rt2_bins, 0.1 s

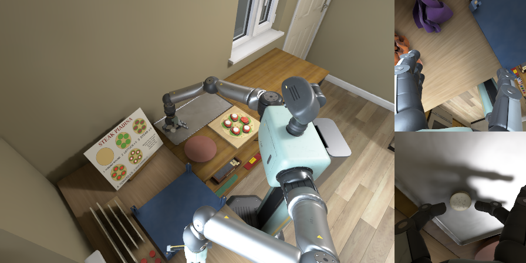R 597 -478 15, -2 -1 -100, -96 -29 2, 44, tips 0 -32 129, 23 100 132, 0 30 130, -23 103 129. L 450 368 295, 0 0 -100, 0 -100 0, 126, tips 0 76 145, 23 -74 147, 0 -74 147, -23 -74 147. Base. Camera 457 542 1216, -2 -64 -77, -100 3 1

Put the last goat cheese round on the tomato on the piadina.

0 128 128 124 128 128 128 165 128 128 128 128 128 128 128 128 128 128 128 128 128 128 128 128 128 128 0 128 128 128 128 128 128 128 128 128 128 128 128 128 128 128
